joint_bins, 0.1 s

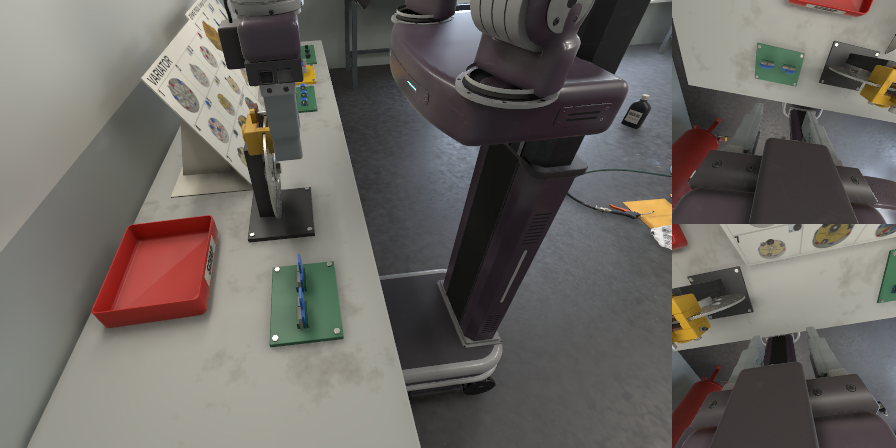R joints -15 9 17 120 -1 34 16, 359 -111 1073, 0 -1 -100, 1 -100 1, 60. L joints 15 2 19 116 0 43 -15, 354 267 1112, -1 0 -100, 0 -100 0, 56. Torso joints 794. Base. Camera 333 631 1303, -6 -73 -68, -99 12 -4

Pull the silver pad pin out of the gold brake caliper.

116 133 127 121 128 131 140 163 128 128 128 128 128 128 128 152 128 128 128 128
